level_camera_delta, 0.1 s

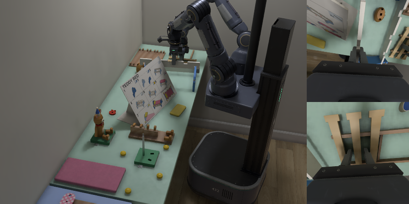R 193 1169 2181, 0 100 0, 25 0 97, 37. L 123 1016 1890, 0 100 0, 14 0 99, 9. Base. Camera 1191, 0 57 82, 100 0 0

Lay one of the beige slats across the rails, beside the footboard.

R500502500 L500500500500500500492 B500500500
